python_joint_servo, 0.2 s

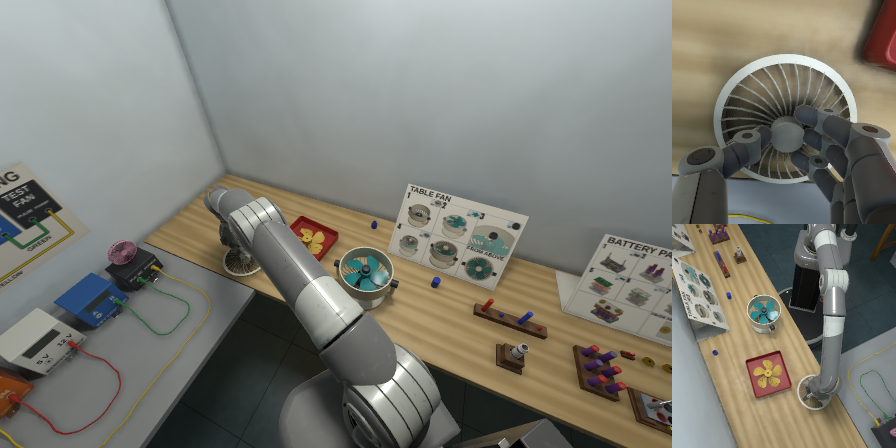R joints -15 72 -4 49 -16 71 129, 772 159 39, -2 -2 -100, -74 -68 3, 35, tips 0 -26 175, 30 20 176, 0 32 178, -30 20 176. Torso joints 830. Base. Head -27 46. Camera 12 120 890, 62 -31 -72, -45 -89 0
arm.servo_j([-0.255, 1.260, -0.072, 0.859, -0.277, 1.234, 2.256])
arm.gripper.move(0.035)
arm.move_thumb(0.000, -0.026, 0.175)
arm.move_index(0.030, 0.020, 0.176)
arm.move_middle(0.000, 0.032, 0.178)
arm.move_ring(-0.030, 0.020, 0.176)
torso.move(0.830)
base.move(0.000, 0.000, 0.000)
head.move(-0.468, 0.801)

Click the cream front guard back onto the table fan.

arm.servo_j([-0.256, 1.240, -0.074, 0.873, -0.276, 1.239, 2.253])
arm.gripper.move(0.020)
arm.move_thumb(0.000, -0.016, 0.172)
arm.move_middle(0.000, 0.018, 0.176)
arm.move_ring(-0.030, 0.019, 0.176)
